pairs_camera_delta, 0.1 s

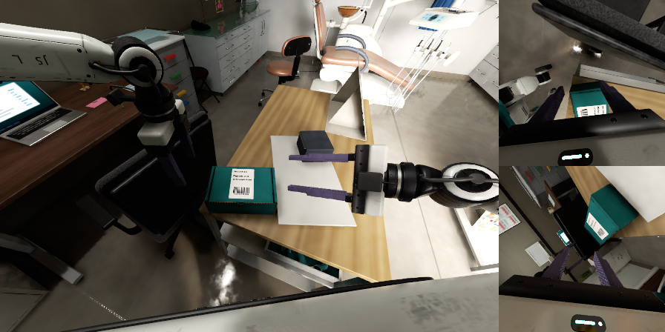R 107 17 392, -86 -6 51, -2 100 8, 61. L -177 3 462, 0 65 76, 3 -76 65, 90. Base. Head -7 50. Camera 1332, 0 -65 -76

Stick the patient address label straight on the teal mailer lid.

done
